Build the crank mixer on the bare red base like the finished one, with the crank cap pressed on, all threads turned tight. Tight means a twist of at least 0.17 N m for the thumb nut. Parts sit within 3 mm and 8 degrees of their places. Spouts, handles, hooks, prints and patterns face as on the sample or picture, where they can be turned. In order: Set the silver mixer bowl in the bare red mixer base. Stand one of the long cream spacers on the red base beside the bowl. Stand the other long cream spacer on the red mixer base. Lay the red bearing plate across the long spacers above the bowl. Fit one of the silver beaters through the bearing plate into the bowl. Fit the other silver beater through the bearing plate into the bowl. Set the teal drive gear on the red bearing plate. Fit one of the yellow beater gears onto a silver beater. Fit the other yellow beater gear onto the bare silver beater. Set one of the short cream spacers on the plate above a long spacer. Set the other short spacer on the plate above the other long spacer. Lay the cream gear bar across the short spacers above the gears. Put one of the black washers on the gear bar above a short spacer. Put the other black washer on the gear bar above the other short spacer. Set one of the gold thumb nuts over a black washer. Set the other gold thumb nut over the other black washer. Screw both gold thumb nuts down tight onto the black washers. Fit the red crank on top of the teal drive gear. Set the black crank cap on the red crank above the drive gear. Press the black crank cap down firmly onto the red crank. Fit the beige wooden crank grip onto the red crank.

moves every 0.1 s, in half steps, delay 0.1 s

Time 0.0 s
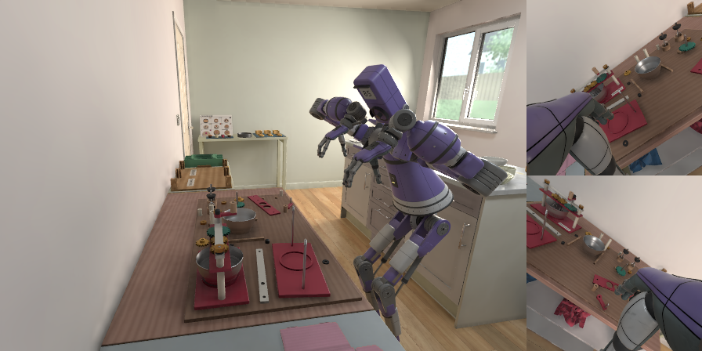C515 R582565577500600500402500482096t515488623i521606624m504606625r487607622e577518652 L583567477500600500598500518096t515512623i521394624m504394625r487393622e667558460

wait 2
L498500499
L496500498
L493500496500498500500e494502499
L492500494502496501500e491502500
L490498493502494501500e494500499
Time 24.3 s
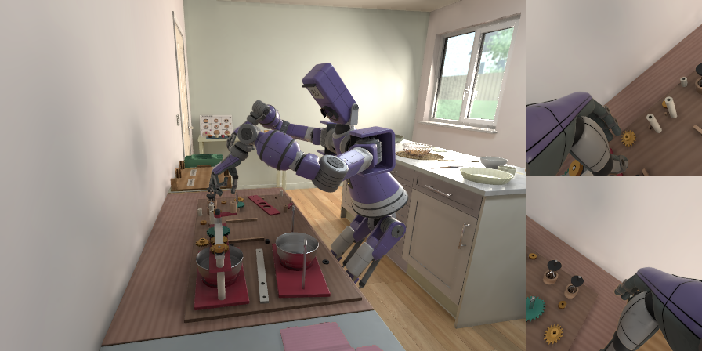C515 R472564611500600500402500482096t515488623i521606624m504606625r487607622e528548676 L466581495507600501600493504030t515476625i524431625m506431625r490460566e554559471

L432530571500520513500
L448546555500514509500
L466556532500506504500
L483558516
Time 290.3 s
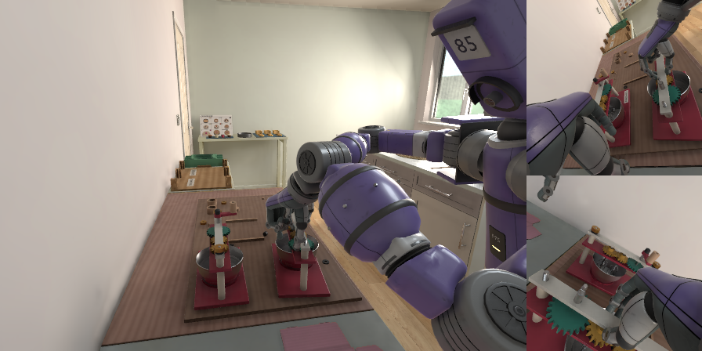C515 R527592448499600493400498493020t514528625i524563626m506563626r490543556e600537513 L515573391500600501557501418025t515481624i515425625m506457574r490460566e564558315

Rt500499500i500502500m500502500
Rt500498500i500502500m500502500
Rt500495500i500505500m500506500r500499502
Rt500494500i500507500m500507500r500499505
Rt501496500r500497506
Rr500498506
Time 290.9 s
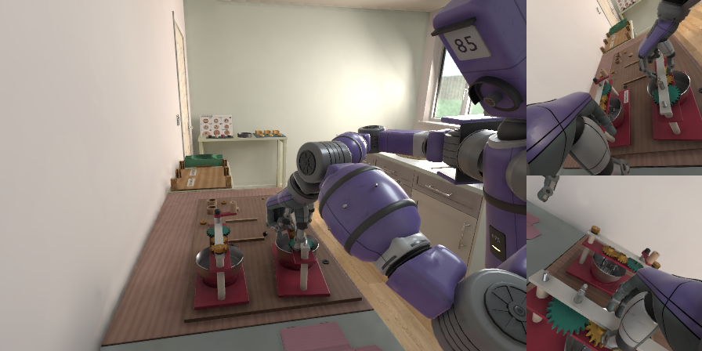C515 R528592448499600493400498493033t514522625i524570626m506570626r490542559e600537513 L515573391500600501557501418025t515481624i515425625m506457574r490460566e564558315

Rm500501500r500499505
Rt500500499
Rr500500502
hold
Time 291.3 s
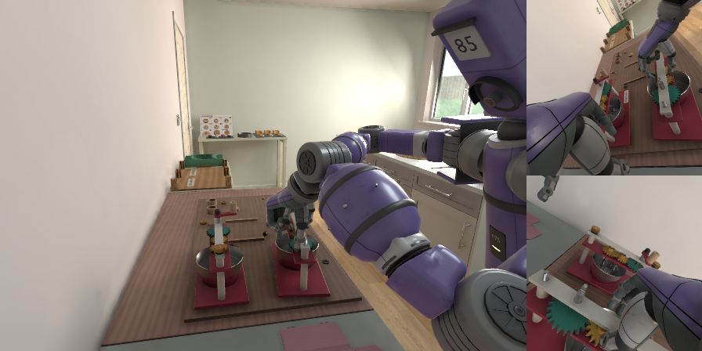C515 R528592448499600493400498493035t515522624i524572626m506571626r490540566e600537513 L515573391500600501557501418025t515481624i515425625m506457574r490460566e564558315

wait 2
R500482500
R500464500
R500450500e498474499
R500448500
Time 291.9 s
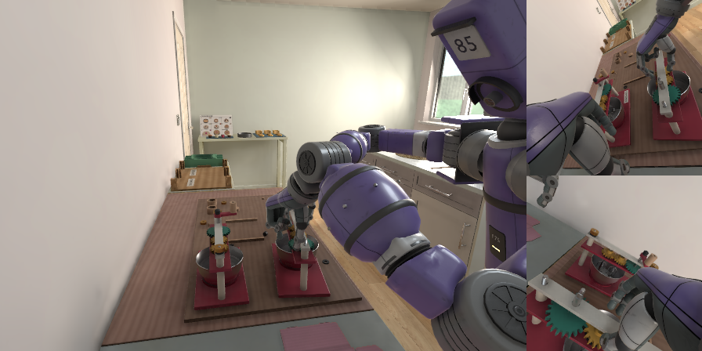C515 R527587448499600493400498493035t515522624i524572626m506571626r490540566e600535513 L515573391500600501557501418025t515481624i515425625m506457574r490460566e564558315

R498452499
R500462500
R500478500
hold
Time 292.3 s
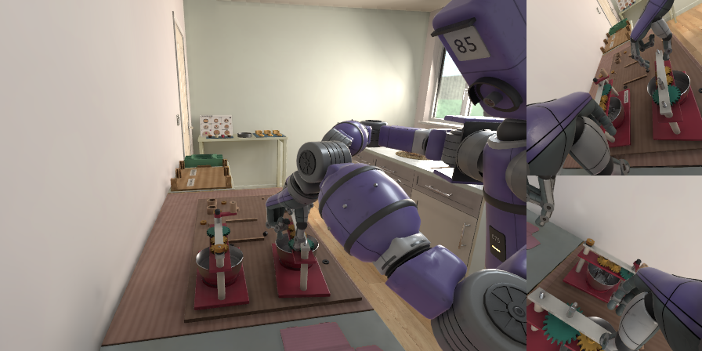C515 R527579448499600493400498493035t515522624i524572626m506571626r490540566e600532513 L515573391500600501557501418025t515481624i515425625m506457574r490460566e564558315

hold
hold
Ri500502500m500500499
Rt500492502i499510502m499491495
Rt500480502i496522501m499480479
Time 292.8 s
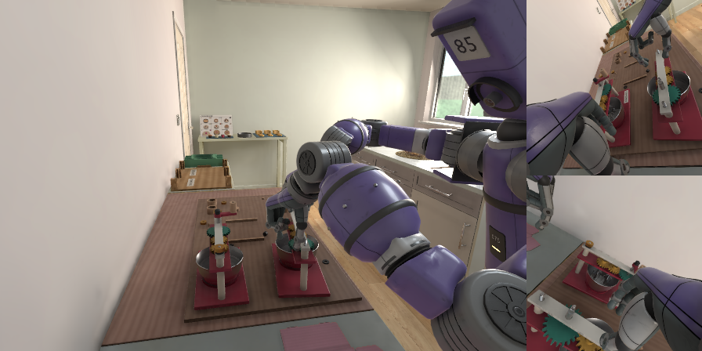C515 R527578448499600493400498493036t515521624i524573626m506571625r490540566e600532513 L515573391500600501557501418025t515481624i515425625m506457574r490460566e564558315

Rt500472500i494526499m500474461
Rt500476497i494522496m501484458
Rt500486497i495512497m501494474
Rm501498492
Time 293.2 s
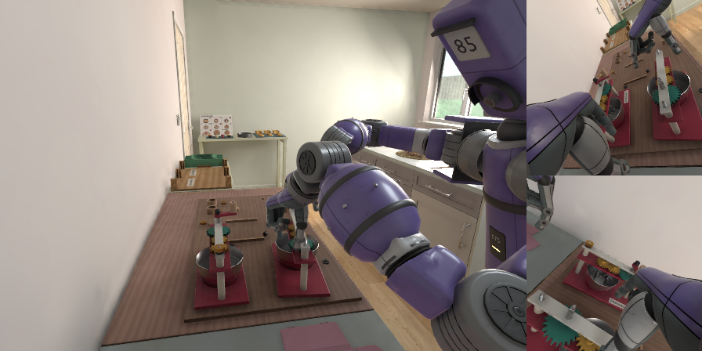C515 R527578448499600493400498493067t515491624i517603625m506544580r490540566e600532513 L515573391500600501557501418025t515481624i515425625m506457574r490460566e564558315

Rm500500497
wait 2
B500498501
B500496503
B499493505
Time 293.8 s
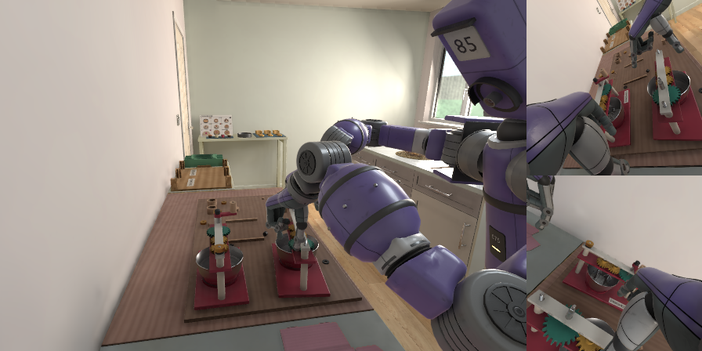C515 R527578448499600493400498493071t515488623i515606624m506544575r490540566e600532513 L515573391500600501557501418025t515481624i515425625m506457574r490460566e565558315

B499491506
B499489507
B499487509
B498485511
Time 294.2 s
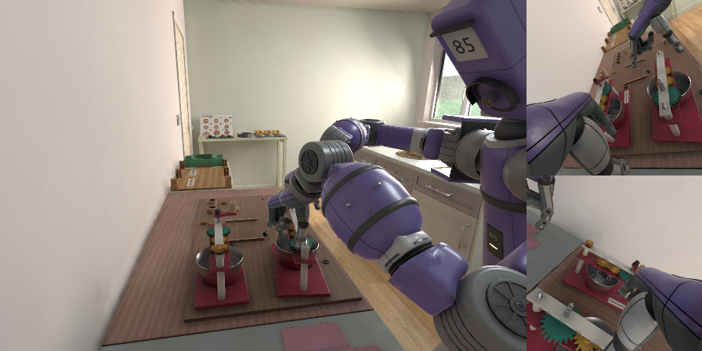C515 R527578450499600493400498491071t515488623i515606624m506544575r490540566e599532516 L516573392500600501559501419025t515481624i515425625m506457574r490460566e566558317

B498483512
B498481513
B498478515
B498476516
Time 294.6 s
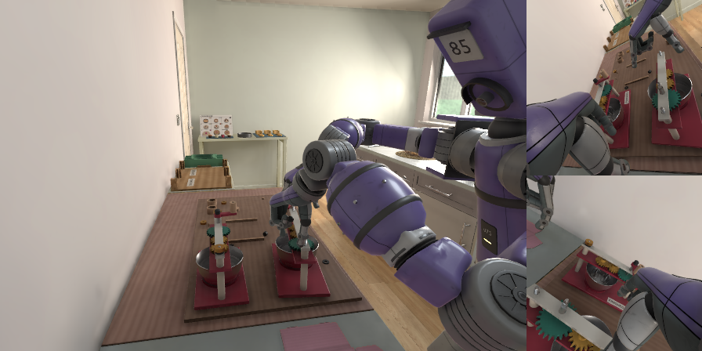C515 R527578452499600493401498488071t515488623i515606624m506544575r490540566e596532521 L517573394500600501561501421025t515481624i515425625m506457574r490460566e570558321

B497474517
B497473518
B497472520
B498469522
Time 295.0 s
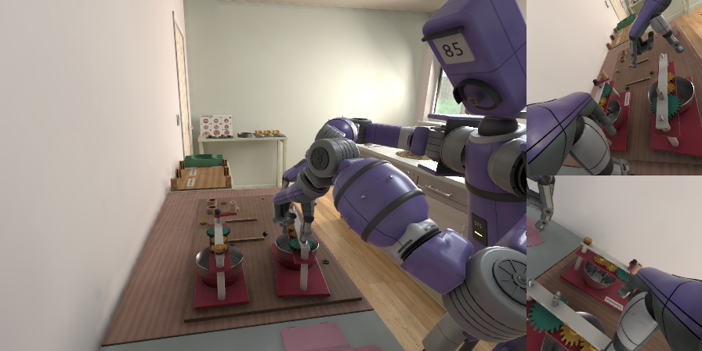C515 R526578457499600493402498482071t515488623i515606624m506544575r490540566e591532530 L520573399500600501566501424025t515481624i515425625m506457574r490460566e577558330

B497468523
B497467523
B497465524
B497464524
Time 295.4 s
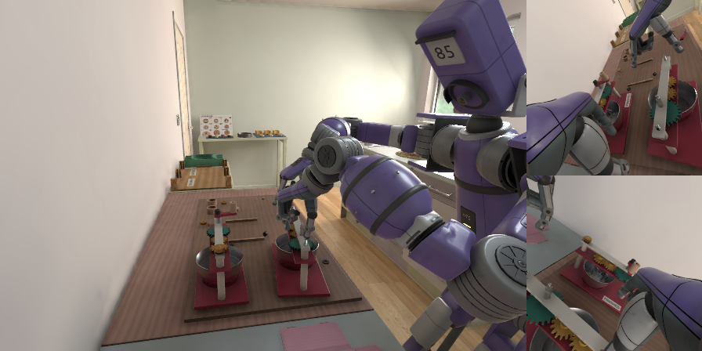C515 R524578463500600493403498476071t515488623i515606624m506544575r490540566e584532540 L522573404500600501570501429025t515481624i515425625m506457574r490460566e584558339

B496462526
B496461527
B497460527
B497460527
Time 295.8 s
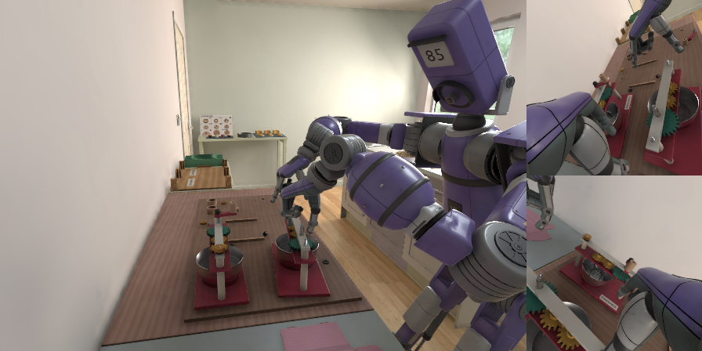C515 R522578469500600493405498469071t515488623i515606624m506544575r490540566e576532551 L524573410500600501575501434025t515481624i515425625m506457574r490460566e591558350

B497459528
B496458529
B496458530
B496458529
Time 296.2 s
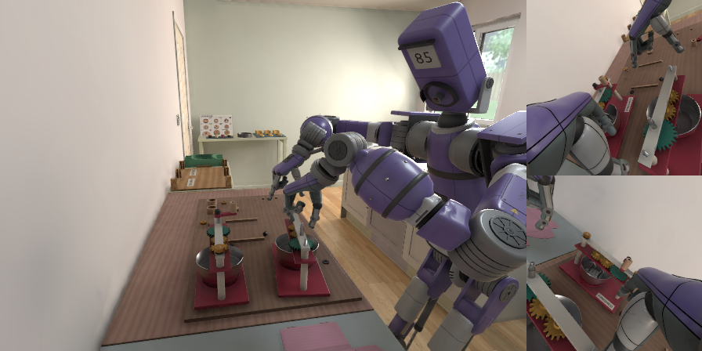C515 R520578474501600493407498462071t515488623i515606624m506544575r490540566e568532559 L526573416500600501580501440025t515481624i515425625m506457574r490460566e596558359

B496457530
B496456530
B497457529
B497456530
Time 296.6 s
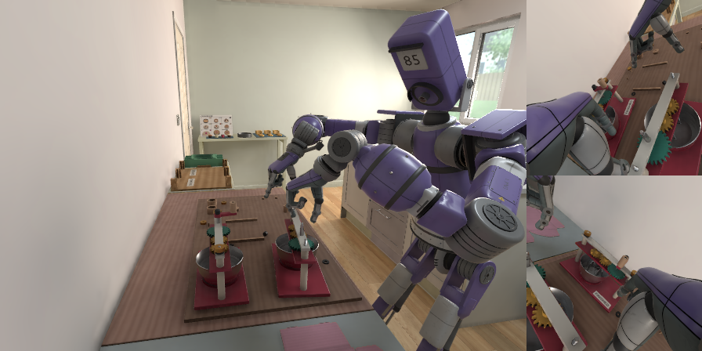C515 R516578482501600493411498454071t515488623i515606624m506544575r490540566e555532571 L527573425500600501585501448025t515481624i515425625m506457574r490460566e604558376

B496456530
B496457530
B496458529
B497458529
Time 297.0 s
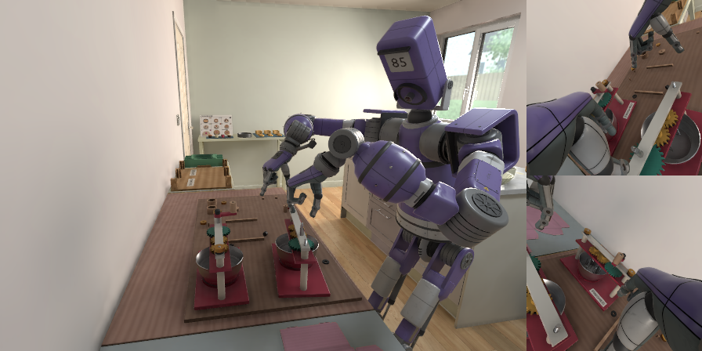C515 R512578488502600493416498446071t515488623i515606624m506544575r490540566e543532581 L528573432499600500589501455025t515481624i515425625m506457574r490460566e608558390

B497459528
B497460527
B496461527
B496462526
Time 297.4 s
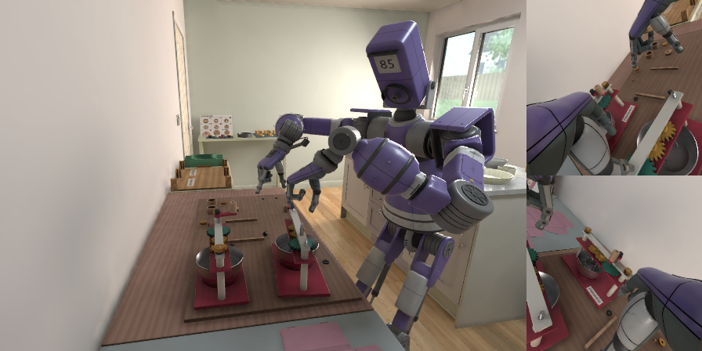C515 R507578494503600494420498440071t515488623i515606624m506544575r490540566e531532588 L528573439499600500593501462025t515481624i515425625m506457574r490460566e611558404

B497463526
B497463525
B497465524
B497467523
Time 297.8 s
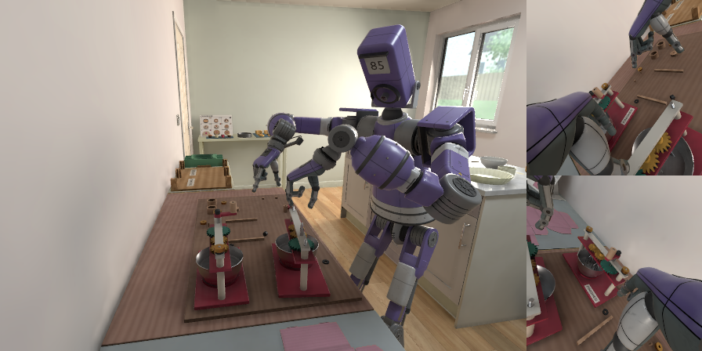C515 R504578498503600494424498435071t515488623i515606624m506544575r490540566e523532593 L528573445499600500595501469025t515481624i515425625m506457574r490460566e613558413

B497469522
B497470521
B497472519
B497474518
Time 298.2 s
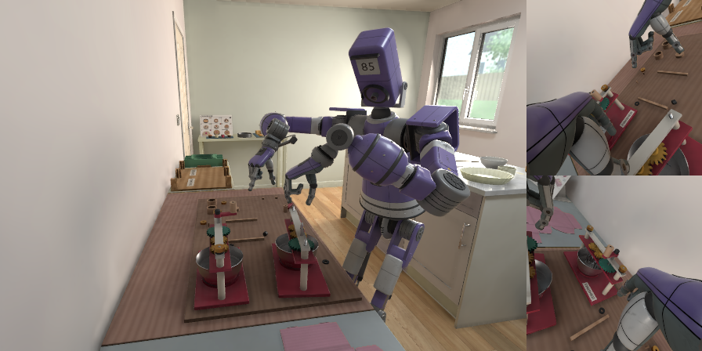C515 R499578502503600494429498429071t515488623i515606624m506544575r490540566e511532599 L527573451499600500597501475025t515481624i515425625m506457574r490460566e614558427

B498475517
B498476516
B498478515
B498481513
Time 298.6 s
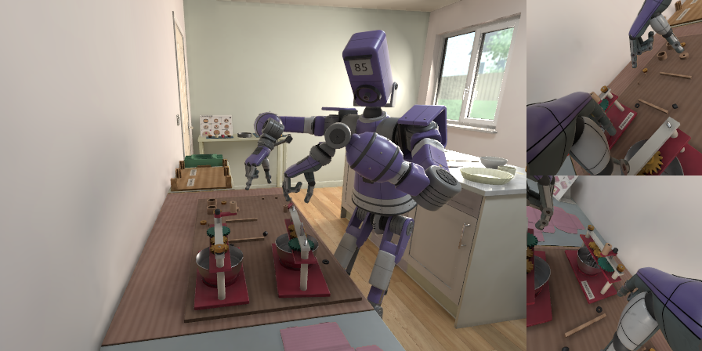C515 R496578505504600494433498426071t515488623i515606624m506544575r490540566e503532602 L526573455499600500598501480025t515481624i515425625m506457574r490460566e615558435

B498483512
B498485510
B499488509
B499490507
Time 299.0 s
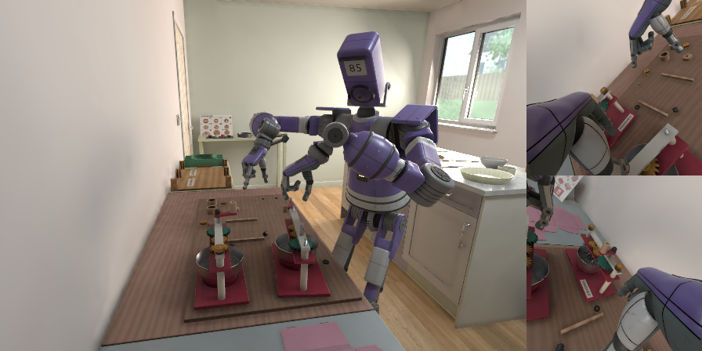C515 R494578507504600494435498424071t515488623i515606624m506544575r490540566e498532604 L526573458499600500599501483025t515481624i515425625m506457574r490460566e615558440

B499492505
B499493504
B500496503
hold
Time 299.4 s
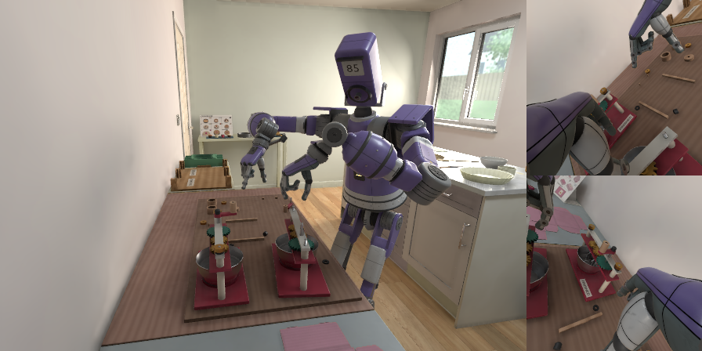C515 R493578508504600494436498423071t515488623i515606624m506544575r490540566e496532605 L525573459499600500599501485025t515481624i515425625m506457574r490460566e615558442

hold
hold
hold
hold
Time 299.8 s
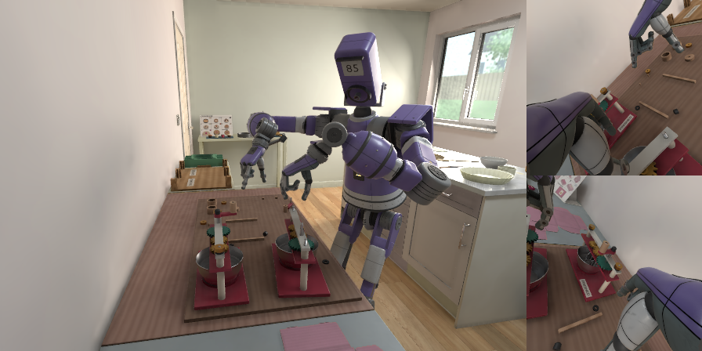C515 R493578507504600494436498423071t515488623i515606624m506544575r490540566e496532605 L525573459499600500599501485025t515481624i515425625m506457574r490460566e615558442

hold
hold
R492516489500508500500t500502501i500498501 L509496487500490500500
R480532477502518501500t500508502i500492502 L520492474500480500500
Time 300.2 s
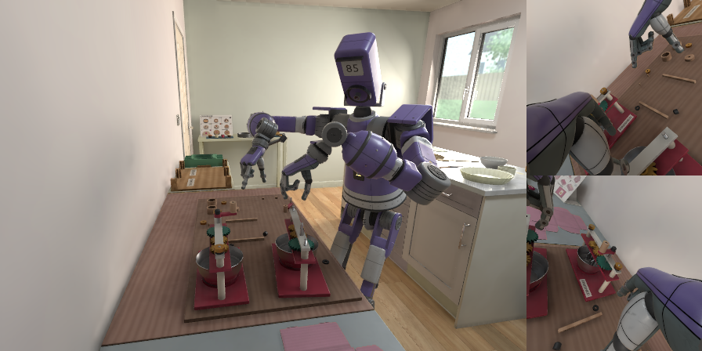C515 R492578507504600494436498423071t515488623i515606624m506544575r490540566e496532604 L525573459499600500599501485025t515481624i515425625m506457574r490460566e615558442

R471550464504528500500t500512501i500489501 L529490459500468500500
R467558455504534502500t500513500i499489500 L535488452500464500500
R464566451504536502500i500493498 L536488449500460500500
R461566452504538502500i500491490 L536486449500460500500
